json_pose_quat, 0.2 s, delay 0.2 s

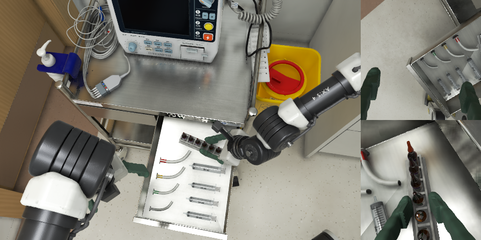R 637 32 656, 51 30 -81, 50 -87 0, 26. L 618 305 925, 0 0 -100, 0 -100 0, 124. Camera 420 206 1630, 33 -15 -93, -57 -82 -7
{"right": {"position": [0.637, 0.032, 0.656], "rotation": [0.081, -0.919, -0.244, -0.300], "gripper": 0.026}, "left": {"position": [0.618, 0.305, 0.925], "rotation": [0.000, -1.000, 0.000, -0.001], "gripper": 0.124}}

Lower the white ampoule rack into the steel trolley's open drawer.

{"right": {"rotation": [0.080, -0.918, -0.244, -0.301], "gripper": 0.036}}
